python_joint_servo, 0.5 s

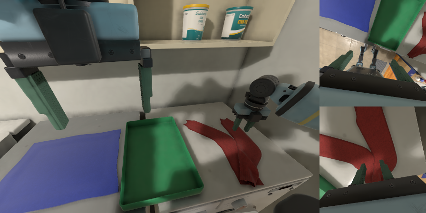R joints 88 78 -49 100 86 -101 44, 453 -500 934, 1 0 -100, -42 -91 -1, 40. L joints 145 9 -66 92 -61 115 -85, 366 4 1205, 0 0 -100, 0 -100 0, 110. Torso joints 383. Base. Head -18 33. Camera 207 -28 1305, 79 -26 -55, -32 -95 0
right.servo_j([1.538, 1.365, -0.862, 1.751, 1.496, -1.758, 0.775])
right.gripper.move(0.040)
left.servo_j([2.528, 0.160, -1.150, 1.599, -1.058, 2.002, -1.489])
left.gripper.move(0.110)
torso.move(0.383)
base.move(0.000, 0.000, 0.000)
head.move(-0.321, 0.582)

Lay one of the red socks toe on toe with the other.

right.servo_j([1.688, 1.071, -0.889, 1.165, 1.264, -1.788, 0.226])
left.servo_j([2.528, 0.160, -1.149, 1.599, -1.057, 2.002, -1.489])
